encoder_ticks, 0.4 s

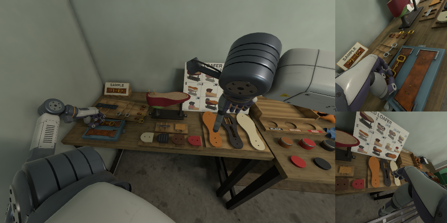R joints 110 7 -83 107 -104 100 -82, 443 83 263, 0 0 -100, 100 0 0, 96, tips 15 -12 123, 21 106 124, 4 106 125, -13 107 122, -28 104 102. L joints -30 36 72 97 80 -87 -43, 252 640 23, 12 -10 -99, -99 3 -13, 0, tips 17 -37 106, 19 -54 109, 7 -45 64, -10 -43 56, -23 -42 52. Torso joints 593. Base. Head 38 42. Camera 116 52 532, 59 46 -66, 61 -79 0
3302,2129,1108,3270,859,3182,1114,96,15,-12,123,21,106,124,4,106,125,-13,107,122,-28,104,102,1704,2459,2869,3148,2962,1059,1563,0,17,-37,106,19,-54,109,7,-45,64,-10,-43,56,-23,-42,52,593,0,0,2048,2479,2521

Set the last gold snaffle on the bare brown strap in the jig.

3302,2129,1108,3270,859,3182,1114,96,15,-12,123,21,106,124,4,106,125,-13,107,122,-28,104,102,1704,2459,2870,3149,2962,1058,1563,3,17,-34,106,18,-61,108,7,-43,73,-10,-41,63,-22,-40,57,593,0,0,2048,2479,2521
